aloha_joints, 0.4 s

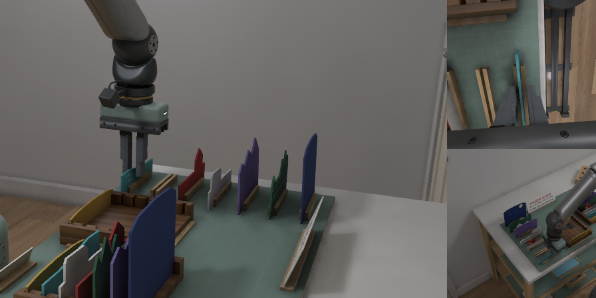R joints -26 26 41 116 -24 46 -9, 259 384 46, 0 0 -100, -100 0 0, 14. Torso joints 416. Base. Camera 694 -639 413, -25 93 -28, 96 27 5
[-0.459, 0.455, 0.715, 2.032, -0.410, 0.800, -0.158, 0.13, 0.416, 0.000, 0.000, 0.000]

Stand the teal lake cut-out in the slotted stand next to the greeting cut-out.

[-0.459, 0.455, 0.714, 2.032, -0.411, 0.800, -0.158, 0.00, 0.416, 0.000, 0.000, 0.000]
